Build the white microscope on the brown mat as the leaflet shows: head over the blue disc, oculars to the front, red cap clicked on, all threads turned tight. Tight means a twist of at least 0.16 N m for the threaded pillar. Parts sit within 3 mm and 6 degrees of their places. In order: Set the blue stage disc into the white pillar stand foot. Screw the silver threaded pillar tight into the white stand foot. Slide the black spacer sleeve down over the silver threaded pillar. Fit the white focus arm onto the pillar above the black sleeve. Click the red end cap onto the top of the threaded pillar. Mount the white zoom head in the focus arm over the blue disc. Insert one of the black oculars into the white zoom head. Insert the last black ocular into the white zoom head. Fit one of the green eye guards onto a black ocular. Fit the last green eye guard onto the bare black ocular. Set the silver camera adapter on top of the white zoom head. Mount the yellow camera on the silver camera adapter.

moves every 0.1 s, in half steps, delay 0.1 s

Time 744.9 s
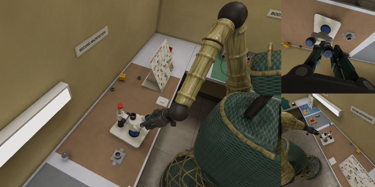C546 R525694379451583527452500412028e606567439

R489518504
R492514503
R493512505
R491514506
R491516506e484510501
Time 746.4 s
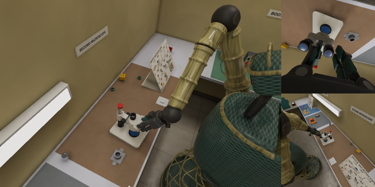C546 R521701382451583527452500412042e600570438

R502498498
R511482494
R520464488
R526452487e534482510
R525448492e536484520
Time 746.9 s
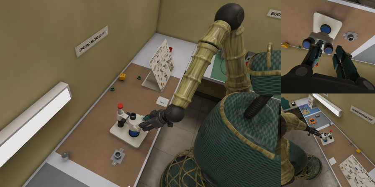C546 R524696380451583527452500412042e604568438

R517450513e539490536
R507450537500500498500e540496556
R494454568497500496500e537506583
R480462593497500494500e532516602
R467482610496498491500e521530608
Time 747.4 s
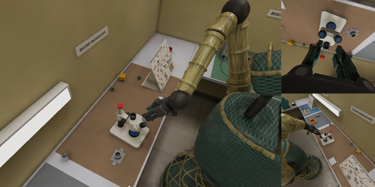C546 R525681393453585525452500412042e616567457

R457504613496498489500e507542606
R450528608494498489500e489552595
R445544601494496489520e477558585
R442556598494496487500e467562575
R441562594496498487500e463564567
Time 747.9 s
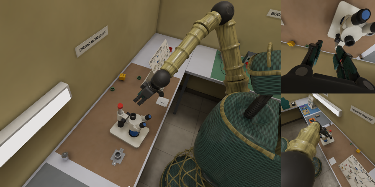C546 R513687420462590519455500411052e614579480

R441562592496498489500e464564561
R441560592496498491500e469564556
R441558594497498492500e471564552
R442556596497498492500e474564547
R440554596497498494500e473562541
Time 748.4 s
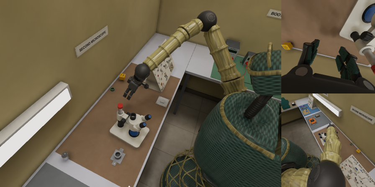C546 R495706449472595513457500410062e604601500

R442556596497498494500e472562537
R442556596499498494500e473564533
R442556596499498496500e473564529
R441556594500498498500e470564526
R443556589500500498500e469564520
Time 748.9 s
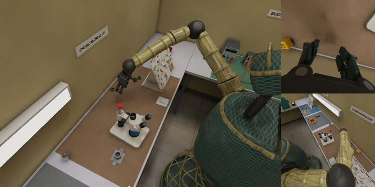C546 R478722476478597510459500409062e596620509

R448556582500500498500e468562514
R452552574e469556510
R460542558500500500500e475548507
R467534542e478538502
R477524529e484526501
